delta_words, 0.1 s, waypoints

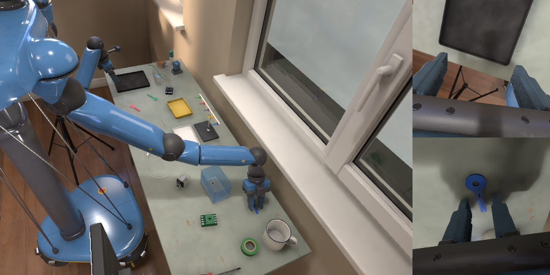R 256 991 578, 10 92 -38, 96 0 26, 32. L -462 906 1317, 13 94 31, 49 21 -84, 94. Base. Camera 1007, 4 72 69, 100 -6 0

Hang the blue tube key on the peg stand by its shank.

R down 1 tipaway 0 close 32 L right 0 tipnear 1 B500500500
